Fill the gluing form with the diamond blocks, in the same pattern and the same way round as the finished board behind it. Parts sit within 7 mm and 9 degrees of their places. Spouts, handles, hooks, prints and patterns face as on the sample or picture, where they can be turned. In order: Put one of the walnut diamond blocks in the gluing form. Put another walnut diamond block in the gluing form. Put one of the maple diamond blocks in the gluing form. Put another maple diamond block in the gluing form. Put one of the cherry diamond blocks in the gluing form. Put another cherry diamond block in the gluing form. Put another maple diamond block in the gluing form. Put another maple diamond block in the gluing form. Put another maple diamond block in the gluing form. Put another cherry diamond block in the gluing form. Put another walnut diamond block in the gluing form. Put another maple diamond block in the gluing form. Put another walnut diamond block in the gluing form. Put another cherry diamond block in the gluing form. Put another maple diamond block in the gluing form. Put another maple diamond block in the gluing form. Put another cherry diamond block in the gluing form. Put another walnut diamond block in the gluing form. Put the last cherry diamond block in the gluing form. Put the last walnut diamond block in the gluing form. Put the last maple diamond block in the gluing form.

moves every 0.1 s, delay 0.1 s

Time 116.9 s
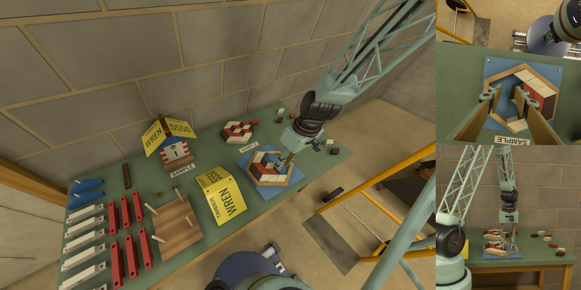C550 R578652345500600500412500453040e568460297

hold
R499501500
R500495500
R499489502501499500506
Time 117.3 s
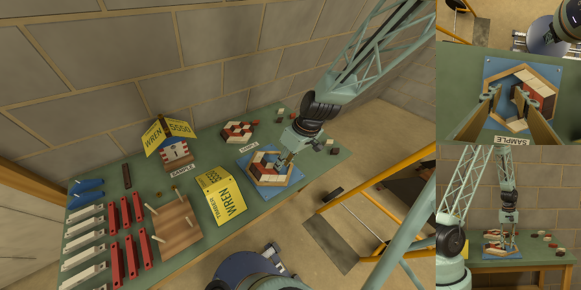C550 R578652345500600500412500453040e568460296

R498489510501496500500
R497493521500493500500
R495498533499489500500
R493499543500485500500
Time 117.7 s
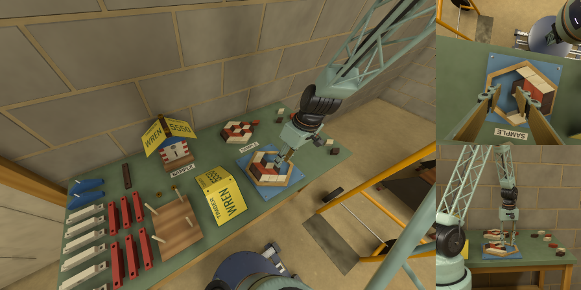C550 R577648350500600500415500448046e566459295

R491500550500483500500
R491500552501483500500
R491501554502482500500
R491501554502482500500
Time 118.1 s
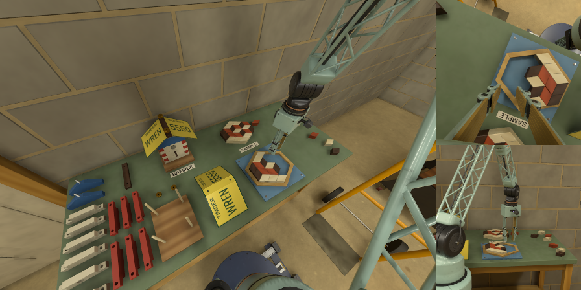C550 R574647370500600499430499429046e564465305

R491501554502482500500
R492501553502482501500
R491500554502482501500
R492501555502482500500
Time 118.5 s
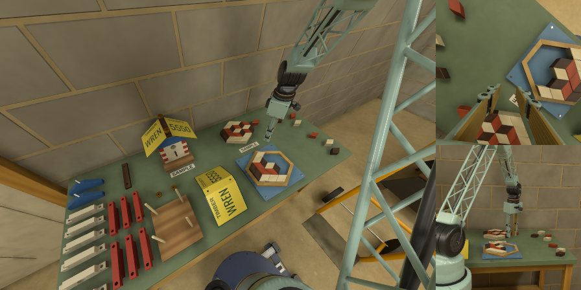C550 R570647394500600498452498412046e562475318

R491501554503482500500
R491502553503482500500
R492503549503483500500
R493505544502485501500
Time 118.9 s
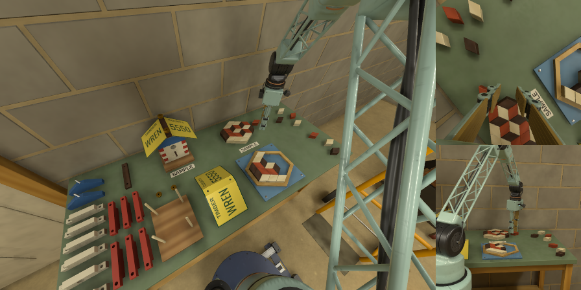C550 R566647417500600498478498402046e559486330

R495506534502488501500
R496507526503492500500
R497505516503495500500
R499503508
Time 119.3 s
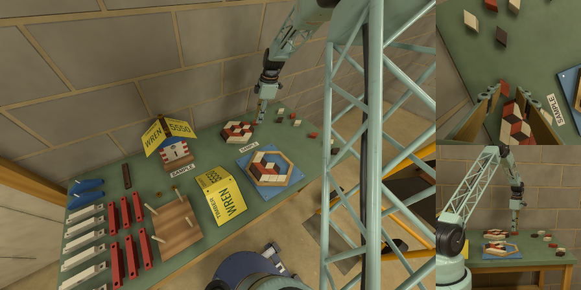C550 R564650433500600498497498400046e558496339

R500502503502499500500
hold
hold
hold
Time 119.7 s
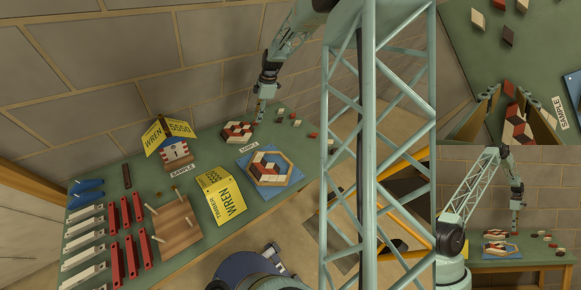C550 R563651435500600499500499400046e558497340

hold
R500511499
R499521499500501500480
R499519500
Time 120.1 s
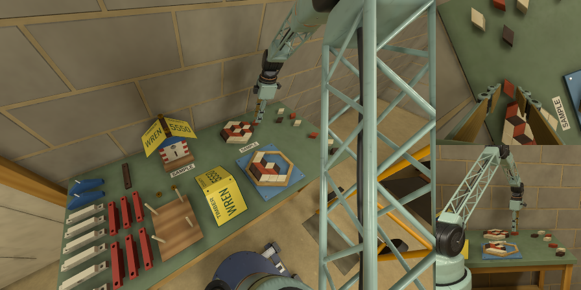C550 R563652435500600500500500400046e558498340

R499507500
hold
hold
hold
